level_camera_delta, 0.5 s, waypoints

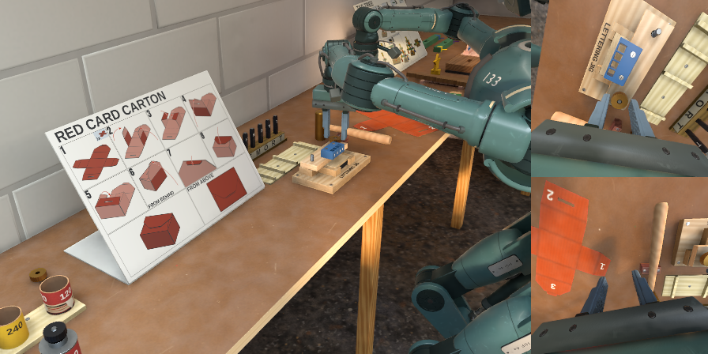R 256 491 1404, 0 100 1, -40 1 -92, 44. L 159 533 1240, 0 100 0, -92 0 38, 34. Base. Camera 613, -2 47 88, 100 4 0

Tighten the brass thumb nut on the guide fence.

R500500500 L500510500500486500500 B499500500
